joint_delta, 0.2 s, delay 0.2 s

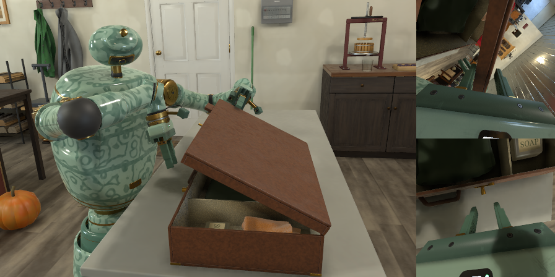R joints 118 27 -88 133 126 -114 -64, 402 -74 152, 29 -1 -96, 44 -89 14, 36. L joints 17 69 11 126 -64 57 55, 455 223 246, 34 -92 -18, 49 2 87, 40. Torso joints 206. Base. Camera 1054 -826 546, -54 78 -31, 83 56 -4

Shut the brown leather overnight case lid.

R499500500500499500500500 L418478546543442504440499 B500500500
